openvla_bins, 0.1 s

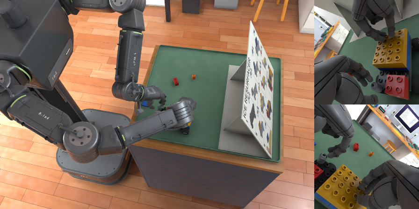R 100 34 987, 10 51 86, 26 -84 47, 8, tips 12 29 104, 20 50 106, 5 50 105, -8 33 55, -18 33 50. L 0 2 1036, 10 49 86, -87 47 -17, 23, tips 12 -21 104, 20 -57 106, 5 -58 105, -8 -34 52, -18 -34 47. Base. Camera 958, -10 -52 -85

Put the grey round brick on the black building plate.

128 128 128 128 128 128 26 128 128 128 128 128 128 128 128 128 128 128 128 128 128 128 125 112 132 127 130 133 88 128 128 128 128 128 128 128 128 128 128 127 128 128 128 128 128 128 128
